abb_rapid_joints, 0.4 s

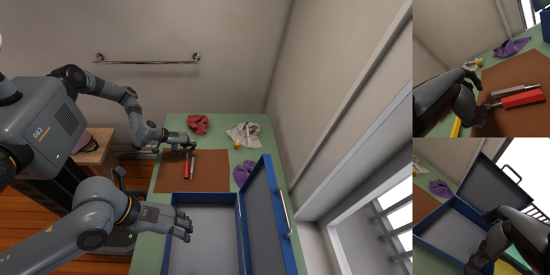R joints 41 92 -27 111 -101 68 -145, 538 -279 259, 0 0 -100, 100 0 0, 96, tips 17 -13 122, 29 106 123, 6 107 125, -18 107 121. L joints 21 41 -54 120 -8 -88 89, 526 123 52, 21 -2 -98, -91 -37 -19, 20, tips 17 -21 108, 26 -71 109, 6 -44 75, -13 -40 67. Torso joints 616. Base. Camera 666 -450 825, -5 65 -76, 100 5 -2
T_ROB_R: MoveAbsJ [40.5,92.0,-27.0,110.9,-100.9,67.5,-145.5], vmax, fine, tool0;
T_ROB_R: g_MoveTo 96.0;
T_ROB_R: Set_thumb [16.8,-12.7,121.9];
T_ROB_R: Set_index [29.1,106.0,123.5];
T_ROB_R: Set_middle [5.6,107.0,124.6];
T_ROB_R: Set_ring [-18.0,106.8,121.1];
T_ROB_L: MoveAbsJ [20.9,41.0,-54.4,120.4,-7.5,-87.6,88.7], vmax, fine, tool0;
T_ROB_L: g_MoveTo 19.9;
T_ROB_L: Set_thumb [16.8,-21.3,107.8];
T_ROB_L: Set_index [26.2,-71.3,108.7];
T_ROB_L: Set_middle [5.6,-43.9,74.7];
T_ROB_L: Set_ring [-13.1,-39.9,66.9];
Set_torso [616.4];
Set_base [0.0,0.0,0.0];

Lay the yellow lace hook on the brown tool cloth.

T_ROB_R: MoveAbsJ [40.6,92.0,-27.0,110.9,-100.8,67.6,-145.5], vmax, fine, tool0;
T_ROB_L: MoveAbsJ [19.6,50.0,-51.2,126.3,1.5,-78.8,78.2], vmax, fine, tool0;
T_ROB_L: g_MoveTo 20.1;
T_ROB_L: Set_thumb [16.9,-21.2,108.6];
T_ROB_L: Set_index [26.4,-71.4,109.1];
T_ROB_L: Set_middle [5.6,-43.7,74.3];
T_ROB_L: Set_ring [-13.3,-39.9,66.2];
